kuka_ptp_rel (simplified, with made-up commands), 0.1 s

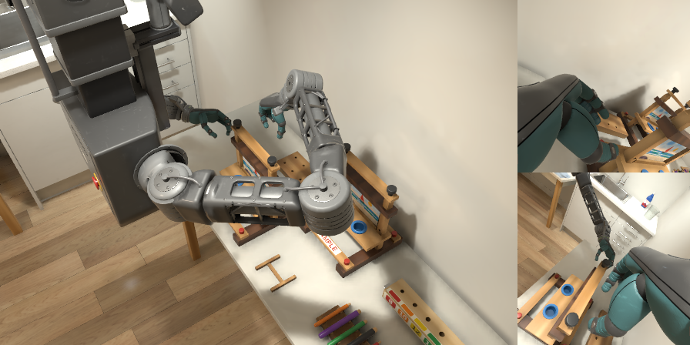R joints 106 52 -96 119 121 -61 -34, 393 -76 427, -1 -3 -100, -11 99 -3, 28, tips 15 17 125, 15 76 125, 7 44 74, -10 41 66. L joints -27 54 -8 101 -26 39 143, 386 257 167, 1 -98 -21, -100 -1 0, 39, tips 15 -20 124, 21 -73 125, 4 -74 125, -12 -74 121. Torso joints 562. Base. Camera -153 -947 1366, 34 59 -73, 85 -52 -3

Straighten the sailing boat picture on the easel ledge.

END
